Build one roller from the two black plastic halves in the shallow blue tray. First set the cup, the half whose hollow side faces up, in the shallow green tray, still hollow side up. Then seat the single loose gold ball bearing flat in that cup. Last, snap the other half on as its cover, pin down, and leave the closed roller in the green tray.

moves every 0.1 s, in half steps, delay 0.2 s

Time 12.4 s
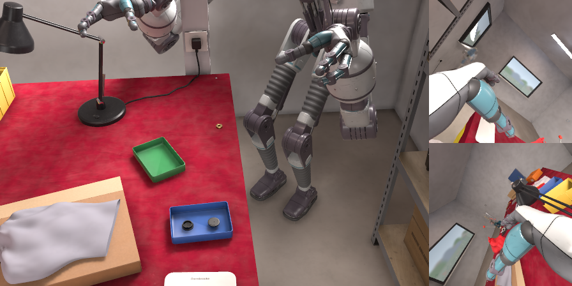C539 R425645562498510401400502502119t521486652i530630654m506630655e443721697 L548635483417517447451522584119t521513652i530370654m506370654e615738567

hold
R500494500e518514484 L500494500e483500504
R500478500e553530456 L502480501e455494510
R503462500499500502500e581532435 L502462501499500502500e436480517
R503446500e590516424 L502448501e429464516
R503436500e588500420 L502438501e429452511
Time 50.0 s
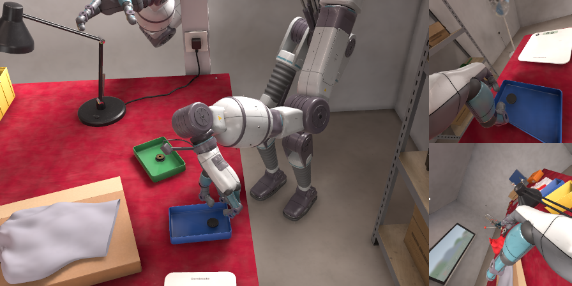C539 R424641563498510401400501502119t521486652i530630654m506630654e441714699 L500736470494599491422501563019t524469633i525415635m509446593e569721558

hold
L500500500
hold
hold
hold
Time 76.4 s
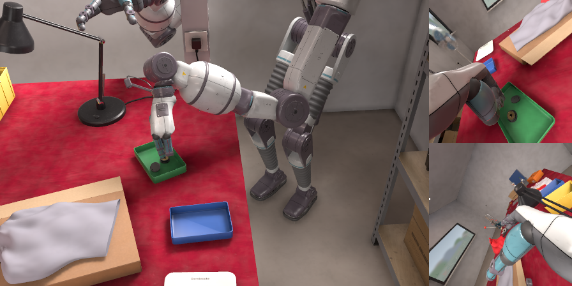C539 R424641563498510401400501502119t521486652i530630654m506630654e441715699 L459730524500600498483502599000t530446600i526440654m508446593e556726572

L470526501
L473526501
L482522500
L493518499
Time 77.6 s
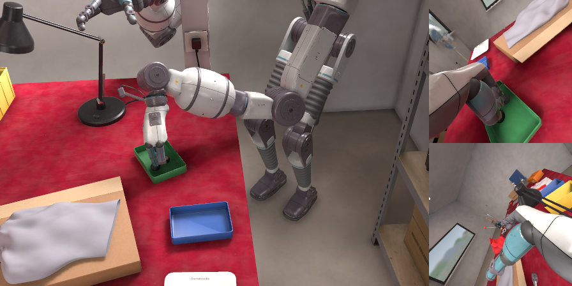C539 R425641563498510401400501502119t521486652i530630654m506630654e441715699 L453737524500600498483502599000t530446600i526440654m508446593e553726575

hold
L502504501
L502502501
L502500501
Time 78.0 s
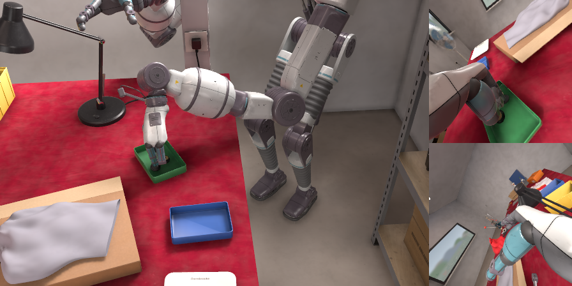C539 R425641563498510401400501502119t521486652i530630654m506630654e441715699 L453738523500600498483502599000t530446600i526440654m508446593e553726575

L502498501i500502499
L500494500
L500486500i500500501
L500480500i500499500
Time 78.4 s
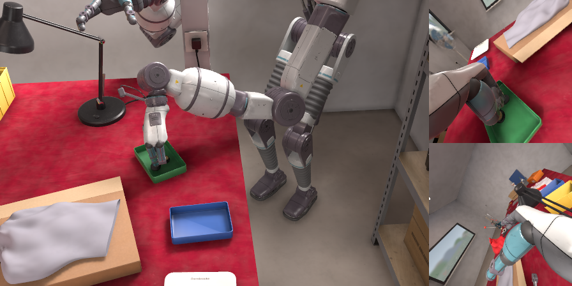C539 R424641563498510401400501502119t521486652i530630654m506630654e441715699 L453737524500600498483502599000t530446600i526441653m508446593e553726575

L504476501
L510476501
L519480503i500498501
L524484502
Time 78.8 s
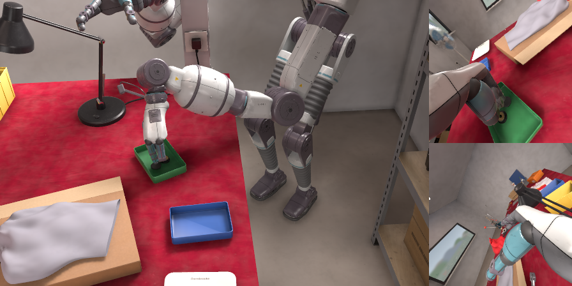C539 R424641563498510401400501502119t521486652i530630654m506630654e441715699 L454734524500600498483502599000t530446600i526441653m508446593e553725574

L522490502i500498501
L516494500i499500500
Li500501500
hold
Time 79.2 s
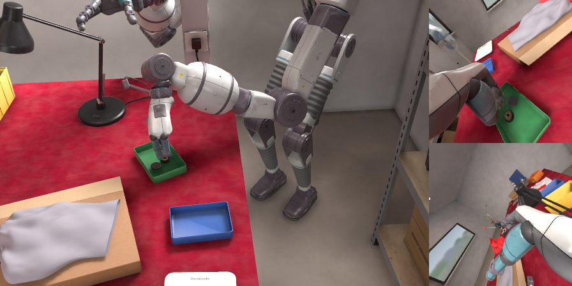C539 R424641563498510401400501502119t521486652i530630654m506630654e441715699 L458730524500600498483502599000t530446600i526440654m508446593e555726574

hold
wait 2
Lt499499502i499496501
Lt499500518i497479505
Lt496520545i496461505
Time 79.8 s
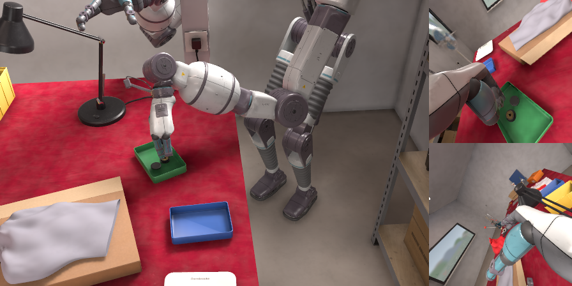C539 R424641563498510401400501502119t521486652i530630654m506630654e441715699 L459730524500600498483502599000t530446600i526440654m508446593e556726573

Lt493554550i496441499
Lt493566534i498454497
Lt496547512i499466494
Lt498524498i500484496
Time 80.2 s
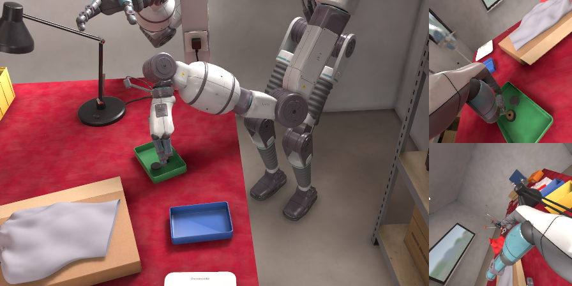C539 R424641563498510401400501502119t521486652i530630654m506630654e441715699 L459730524500600498483502599016t526462642i522405659m508446593e555726573

Lt499508498
hold
Lt500495501i500503501
Lt500489501i500506501
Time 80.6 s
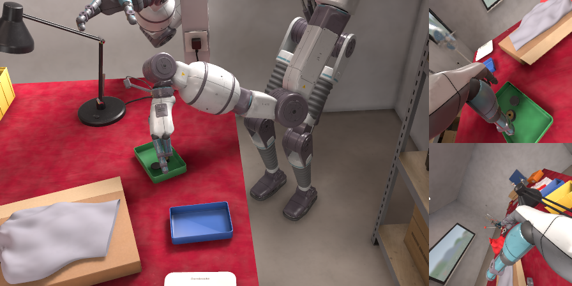C539 R424641563498510401400501502119t521486652i530630654m506630654e441715699 L459730524500600498483502599082t522511653i521372653m508446593e555726573

Lt500489501i500509501
Lt500490500i500510500
Lt500491500i500507499
Lt500489500
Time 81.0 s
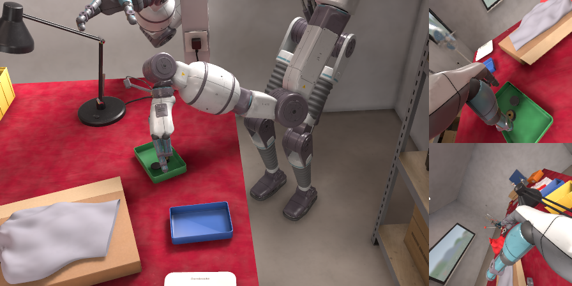C539 R424641563498510401400501502119t521486652i530630654m506630654e441715699 L459730524500600498483502599068t521502653i522383656m508446593e555726573

Lt500495500i500504499
Lt500496500
Lt500497500i500504500
Li500504500
Lt500494500i500507500m500500499
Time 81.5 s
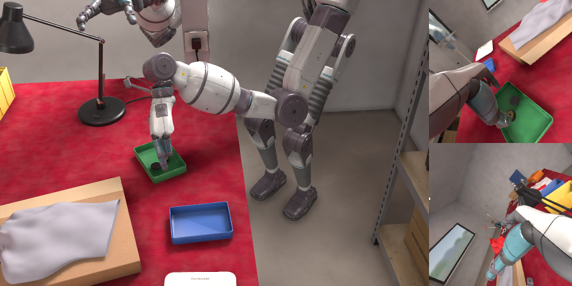C539 R424641563498510401400501502119t521486652i530630654m506630654e441715699 L459730524500600498483502599054t522492653i522390655m508446593e555726573

Lt500501500i499500500m501500500
Lt500499500i500502500m501500500
Lt500502500i500499500m500500501
Lt500498499i500504497
Lt501495493i501506491
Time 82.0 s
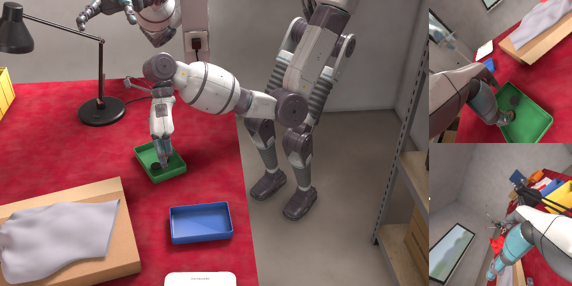C539 R424641563498510401400501502119t521486652i530630654m506630654e441715699 L459730524500600498483502599049t522489653i521395655m509446593e555726573

Lt502490485i502509486
Lt502489481i503509483
Lt501492486i502509489
Lt501492493i502509494
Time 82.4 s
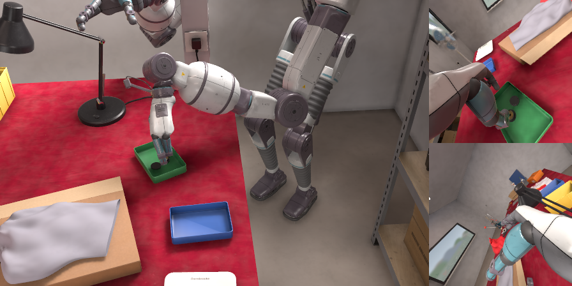C539 R424641563498510401400501502119t521486652i530630654m506630654e441715699 L459730524500600498483502599036t523481644i523404644m508446593e555726573

Lt500494498i500503499
Lt500497500i500504500
Lt500501500
Lt500500499i500502500
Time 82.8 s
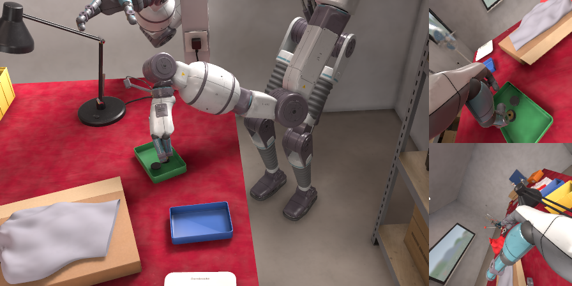C539 R424641563498510401400501502119t521486652i530630654m506630654e441715699 L459730524500600498483502599022t524472633i525413635m508446593e555726573

Lt500501499
Lt500497499i500503499m500500498
Lt500498501i500500499m500500499
Lt500499500i500501499
Lt500499500i500498500m500500501
Lt500499500
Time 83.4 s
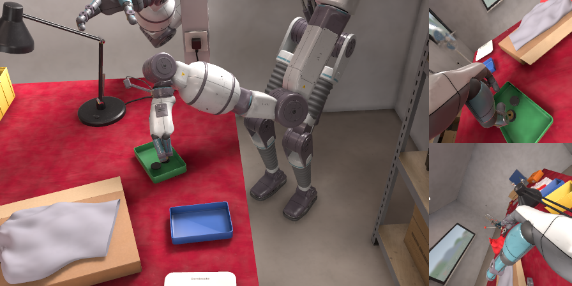C539 R424641563498510401400501502119t521486652i530630654m506630654e441715699 L459730524500600498483502599020t524470633i525416635m509445592e555726573

Li500499501
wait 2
L492512501500498500500
L483526499
L474538499500498500500e489496507
L474540497499498502500
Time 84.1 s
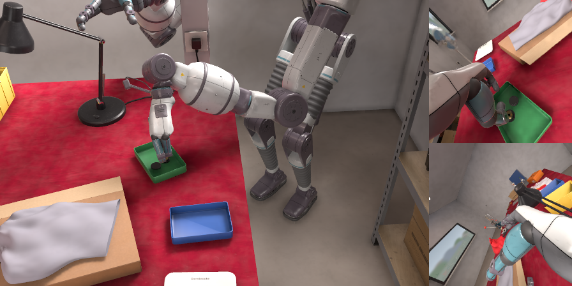C539 R425641563498510401400501502119t521486652i530630654m506630654e441715699 L458732524500600499483501598019t524469633i525414635m508445593e555726574

L481538497499498502500
L490536499
L496528499
L500524500
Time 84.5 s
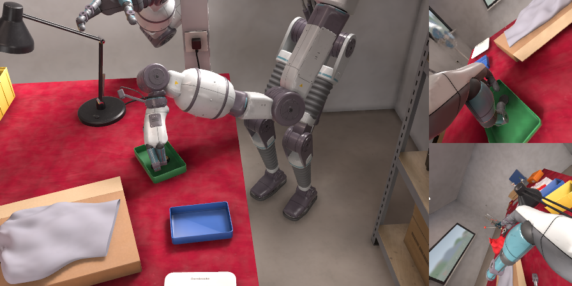C539 R424641563498510401400501502119t521486652i530630654m506630654e441715699 L453739524500600498481502598019t524469633i525414635m508445593e553726576

L500514500
hold
L500500500
hold
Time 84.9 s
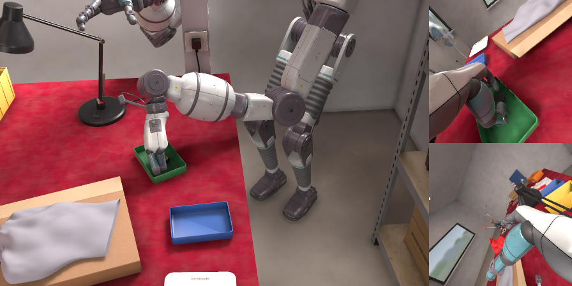C539 R424641563498510401400501502119t521486652i530630654m506630654e441715699 L453744524500600498481502598019t524469633i525414635m508445593e554727577

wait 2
Lt500498500i500502500
Lt500495500i500505500
hold
Li501505500
Lt500503500i500501500
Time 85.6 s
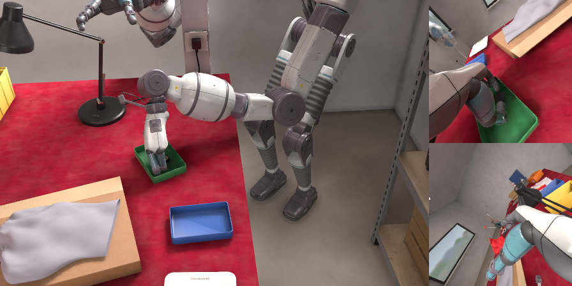C539 R424641563498510401400501502119t521486652i530630654m506630654e441715699 L453744524500600498481502598015t524467633i526417635m508445593e554727577

Lt500501499i500502499m500500499
Lt500499498i500503498m500501496
Lt500497499i500504499
Lm500500496
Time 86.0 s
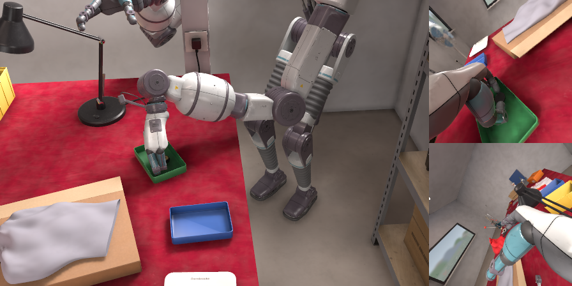C539 R424641563498510401400501502119t521486652i530630654m506630654e441715699 L453743524500600498481502598015t524467633i526419635m509445592e554727577

L500500500t500497500m500500496
L500500500t500496499i500504499m500500496
L500498500m500500496
Li501504499m500500496
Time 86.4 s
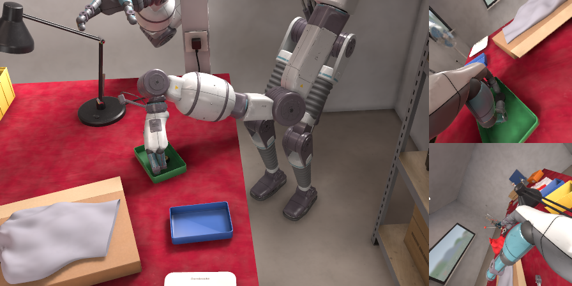C539 R425641563498510401400501502119t521486652i530630654m506630654e441715699 L453743524500600498481502598012t524466633i526420635m509446587e554727577

L500498500
L500496500
L500494500
L500492500
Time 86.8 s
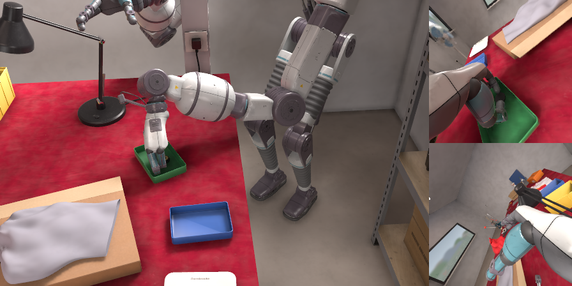C539 R424641563498510401400501502119t521486652i530630654m506630654e441715699 L453743524500600498481502598012t524465633i526420636m509446583e554727577

L502486501i500504498m500499499
L503476503
L514476509
L524482518
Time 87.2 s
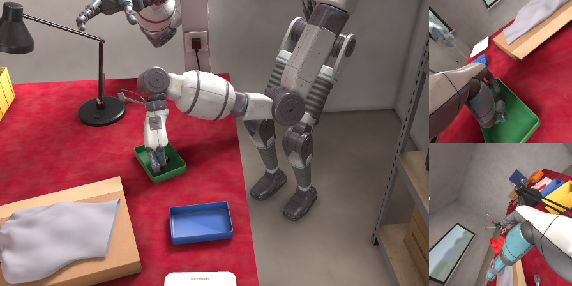C539 R424641563498510401400501502119t521486652i530630654m506630654e441715699 L453741524500600498481502598012t524465633i526420636m509445582e554727577

L536494525e527516502
L539498528i501505498m500499498e531518503
L542502527
L539502528e525524526
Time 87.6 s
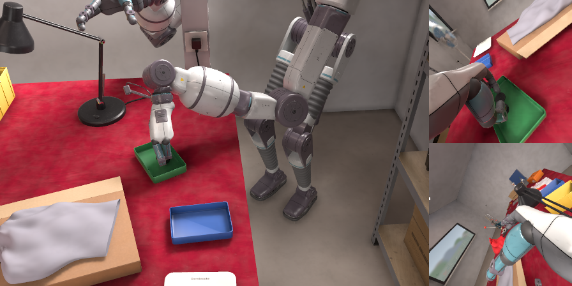C539 R424641563498510401400501502119t521486652i530630654m506630654e441715699 L458738528500600498481502598012t524465633i526420636m509445581e557728577

L533500523e515524536
L526502519e508522538
L514502512e501512524
hold
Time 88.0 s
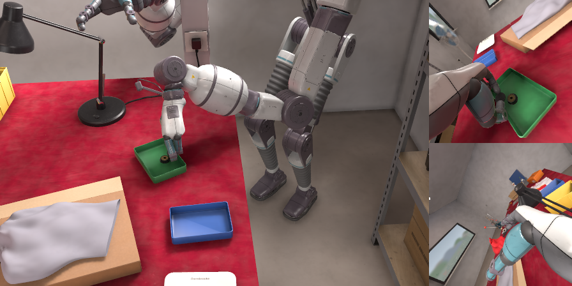C539 R424641563498510401400501502119t521486652i530630654m506630654e441715699 L466738532499600498481502598013t524465633i526420636m509444580e562733581

hold
hold
hold
hold
hold
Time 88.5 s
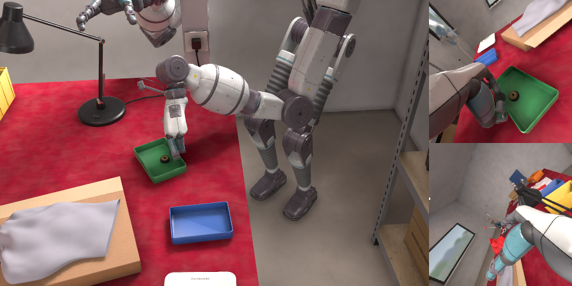C539 R425641563498510401400501502119t521486652i530630654m506630654e441715699 L467738534500600498481502598013t524465633i526420636m509444580e563735584

L491502498
L483504496
L475506495
L474506494
L474506494
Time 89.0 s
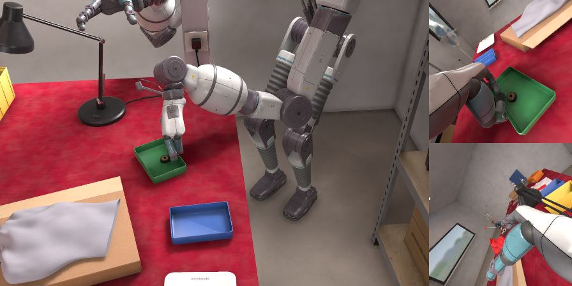C539 R425641563498510401400501502119t521486652i530630654m506630654e441715699 L465738533500600498481502598013t524465633i526420636m509444580e562734584

L475506495
L484508497
L493508499
L498508499
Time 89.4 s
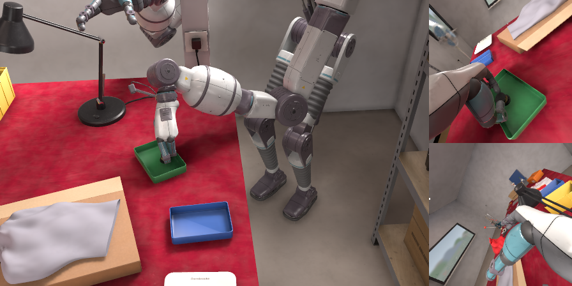C539 R424641563498510401400501502119t521486652i530630654m506630654e441715699 L460740532500600498481502598013t524465633i526420636m509444580e558733584

L500508500
L500506500
hold
Lt501497499i501504498m500501501
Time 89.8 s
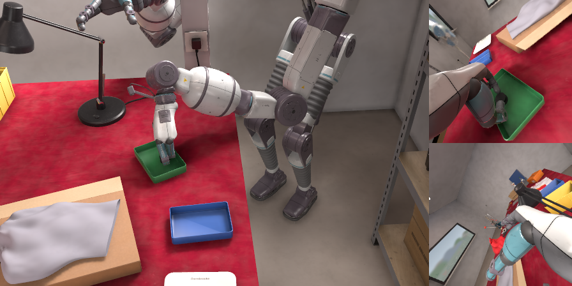C539 R424641563498510401400501502119t521486652i530630654m506630654e441715699 L459741532500600498481502598013t524465633i526420636m509444580e557733585

hold
hold
Lm500500503
L500504500m500500505
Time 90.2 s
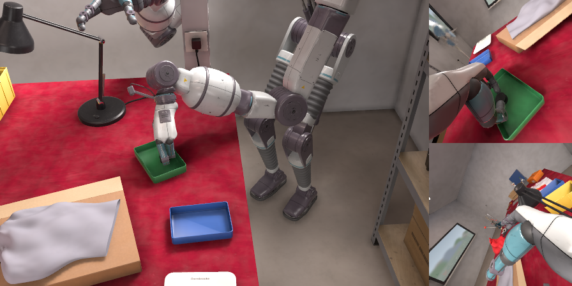C539 R425641563498510401400501502119t521486652i530630654m506630654e441715699 L459741532500600498481502598013t525465633i526420635m509445580e557733585

L500508500m500501505
L500512500m500501504
L500516500
L500520500
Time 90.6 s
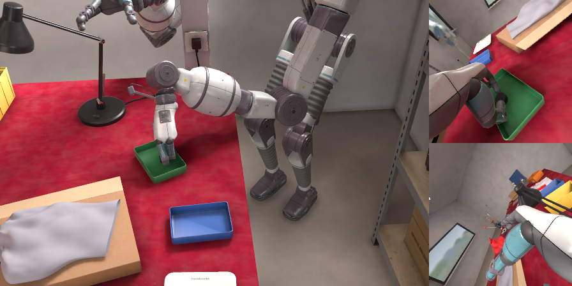C539 R425641563498510401400501502119t521486652i530630654m506630654e441715699 L459741532500600498481502598012t525465633i526420635m509446585e557733585

L501524498
L501528498
L501528498
hold
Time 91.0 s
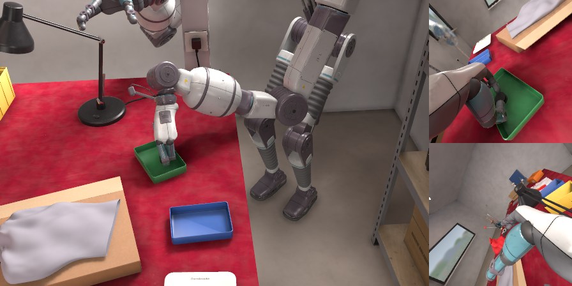C539 R425641563498510401400501502119t521486652i530630654m506630654e441715699 L459742532499600498481502598012t525465632i526420634m509446587e558733585

L501528498
hold
L501522498
L501516498
L500508497
L501500498
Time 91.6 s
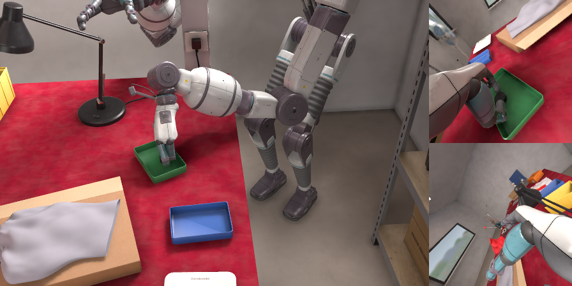C539 R425641564498510401400501502119t521486652i530630654m506630654e441715699 L459742532499600498481502598012t525465632i526419634m509446587e558733586

L501494498e498494490
L500490500
L500488500
L500488500t499496498
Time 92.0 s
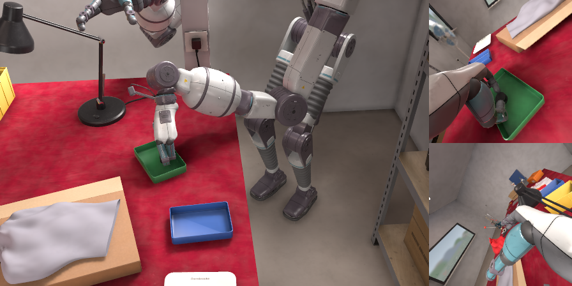C539 R424641563498510401400501502119t521486652i530630654m506630654e441715699 L459742532500600498481502598012t525465633i526420635m509446587e558733585

hold
Lt500495498i501506498m500500499
hold
Lt501494498i501507498
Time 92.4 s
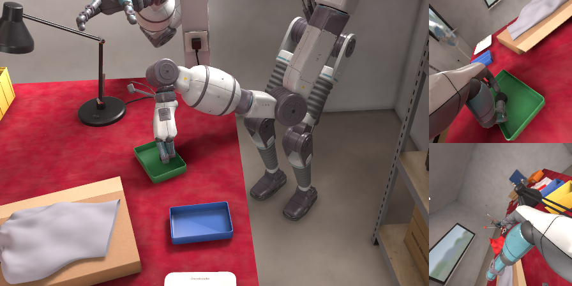C539 R424641563498510401400501502119t521486652i530630654m506630654e441715699 L459739532500600498481502598012t524465633i526420635m509446587e557732584

hold
Lt501493497i501508496m500499498
hold
Lt500491497i501509496m500499498
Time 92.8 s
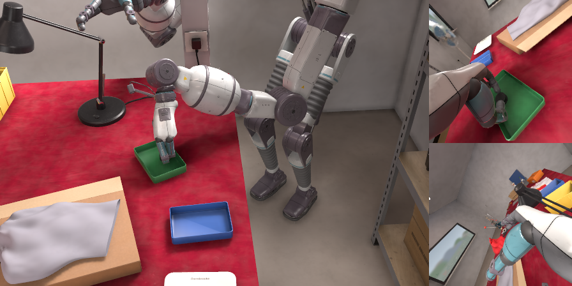C539 R424641563498510401400501502119t521486652i530630654m506630654e441715699 L459739532500600498481502598012t524465633i526420636m509446586e557732584

hold
L498500499i502510495m500500498
L494504495i502509496m500500497
L492506491t501493497i502508496m500500496
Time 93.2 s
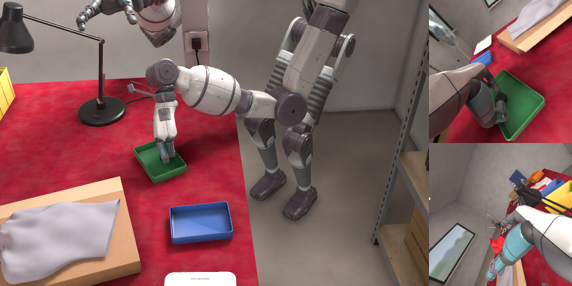C539 R424641563498510401400501502119t521486652i530630654m506630654e441715699 L459739532500600498481502598012t524465633i526420636m509445584e557732584

L492508491i501507497
L495508493t501494498i501506497m500499498
L497508497t500495498
L498506499
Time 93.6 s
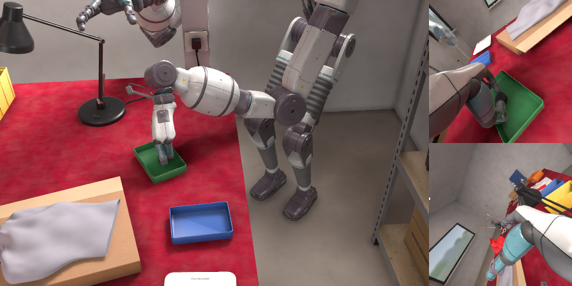C539 R424641563498510401400501502119t521486652i530630654m506630654e441715699 L458740530500600498481502598012t524465633i527420636m509445580e556731584

Li500505498
Lt500496498
hold
hold
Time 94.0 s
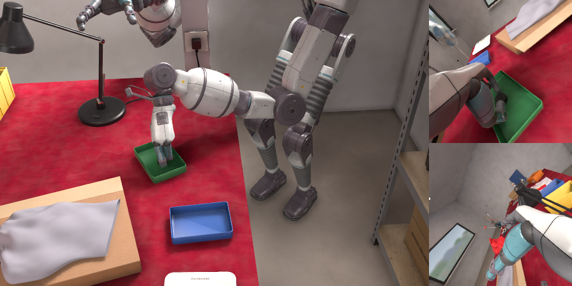C539 R424641563498510401400501502119t521486652i530630654m506630654e441715699 L458741530500600498481502598013t524465633i526420635m509444579e556731584

hold
Lt500498499i500503499
Lt500499500i500501500
Lt500501500i500499500
hold
Lt500502500i500498500
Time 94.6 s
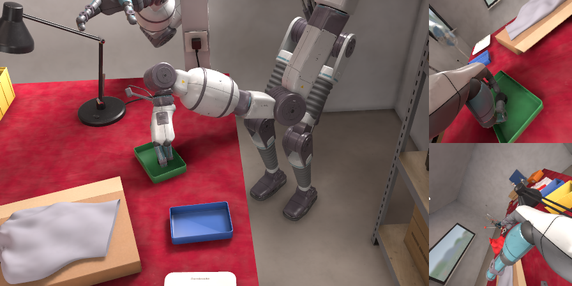C539 R424641563498510401400501502119t521486652i530630654m506630654e441715699 L458741530500600498481502598013t524465633i526420636m509444579e556732584

Lt500502500i500498500
Lt500504500i499496500
Lt500502500i499496500m500501506
Lm500500507
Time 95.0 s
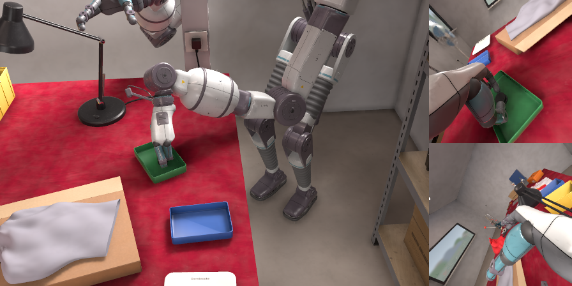C539 R424641563498510401400501502119t521486652i530630654m506630654e441715699 L458742530500600498481502598016t524467633i526418636m509444579e556732584

Lm500500507
Lm500500507
Lm500501506
L500498500m500501505
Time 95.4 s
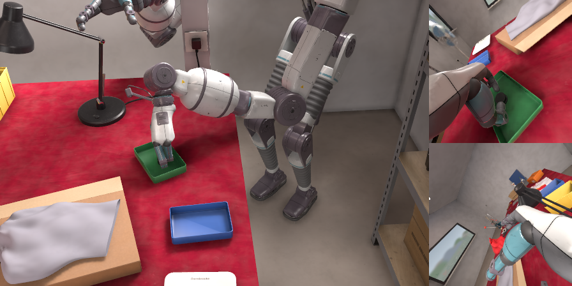C539 R424641563498510401400501502119t521486652i530630654m506630654e441715699 L458742530500600498481502598019t524469633i525415636m509444586e556732584

L500496500m500501503
L500488500
L500478500m500500501
L500466500
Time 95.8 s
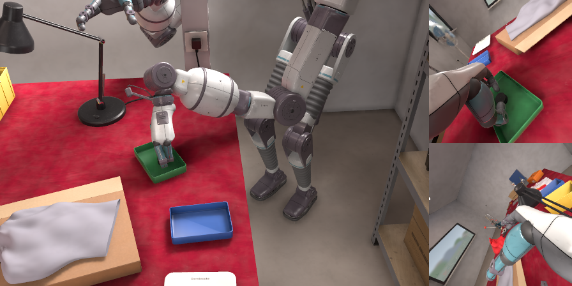C539 R424641563498510401400501502119t521486652i530630654m506630654e441715699 L458741530500600498481502598019t524469633i525415636m509446592e556731584

L500456500
L502444501499500502500t500503500i500497499
L503432503494500508500t500506500i499494499e494490485
L506422505486500520500t500508502i499492501e512502489
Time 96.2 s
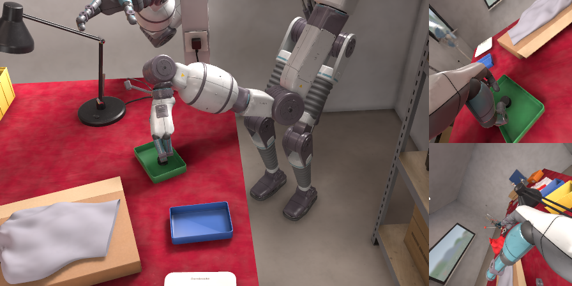C539 R424641563498510401400501502119t521486652i530630654m506630654e441715699 L458734530500600498481502598019t524469633i525415636m509446593e554730583

L512420507478500536500e536520501
L518422513472500547500e555532512
L523424514468500551500e570538516
L521432515466500553500e576538519
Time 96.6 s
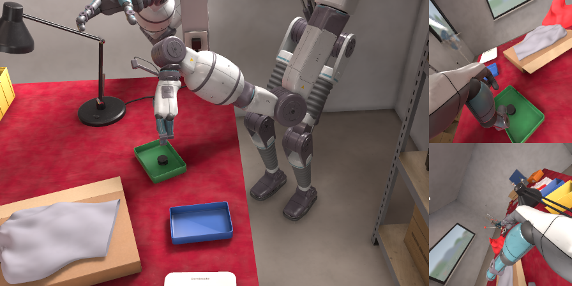C539 R424641563498510401400501502119t521486652i530630654m506630654e441715699 L458718530483598487480510598031t524477635i524407636m509446593e556730581

L519446511466500553500e581538518
L515458510470500545500e572532516
L510470506477500533500e557518501
L506482505486500523500e540506486
